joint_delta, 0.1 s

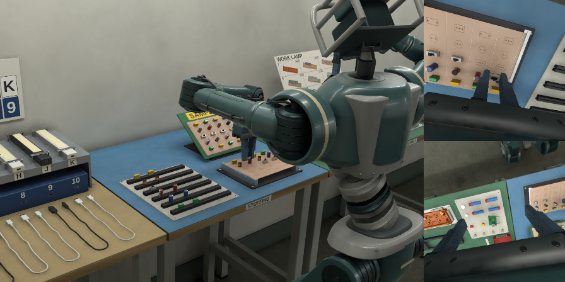R joints 125 76 -89 120 -63 115 -130, 311 -332 309, 0 0 -100, 0 100 0, 110. L joints 93 12 -103 91 -87 78 -101, 431 -9 65, -1 1 -100, -1 100 1, 19. Torso joints 356. Base. Camera -688 1099 732, 71 -60 -37, -64 -77 3

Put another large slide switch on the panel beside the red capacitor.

L486456499472492493518498 B500500500
